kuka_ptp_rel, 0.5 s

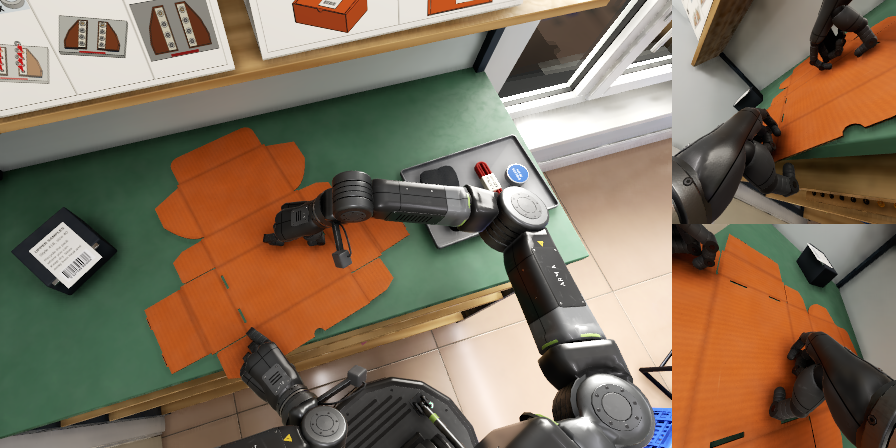R joints 85 33 -69 90 77 -65 0, 578 -65 849, 2 0 -100, 59 81 1, 30, tips 16 16 107, 16 79 107, 6 43 74, -10 40 66, -22 39 60. L joints 109 31 -116 142 26 -102 121, 434 104 843, 39 4 -92, -91 -9 -39, 29, tips 16 -16 107, 16 -78 108, 6 -44 74, -10 -40 66, -21 -39 59. Torso joints 176. Base. Camera 308 65 1652, 29 -26 -92, -61 -79 3

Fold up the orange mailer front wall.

R: GRIP(31.8)
R: SET_index({index_x 0.9, index_y -1.2, index_z -0.2})
L: PTP_REL {A1 1.94, A2 1.11, A3 2.82, A4 -0.81, A5 3.14, A6 1.47, A7 -2.62}
L: GRIP(29.0)
